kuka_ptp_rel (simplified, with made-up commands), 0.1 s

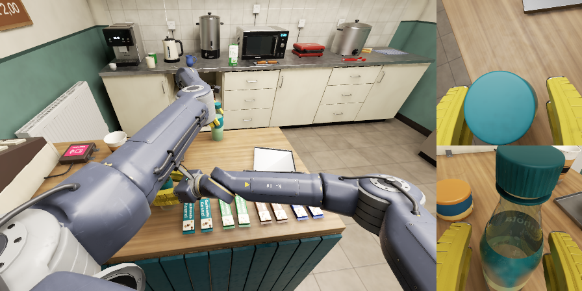R joints 76 -10 -104 97 -138 21 -155, 332 411 97, -17 89 -42, 98 18 0, 81. L joints 87 10 98 39 73 124 18, 765 456 113, 20 -54 -82, -94 -35 0, 81. Camera 93 45 596, 66 40 -63, 52 -85 0

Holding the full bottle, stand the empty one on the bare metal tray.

R: PTP_REL {A1 0.07, A2 -0.15, A3 -0.14, A4 -0.31, A5 0.26, A6 -0.29, A7 -0.03}
R: GRIP(79.8)
L: PTP_REL {A1 -0.06, A2 -0.02, A3 0.01, A4 -0.07, A5 0.12, A6 -0.12, A7 0.13}
L: GRIP(79.8)
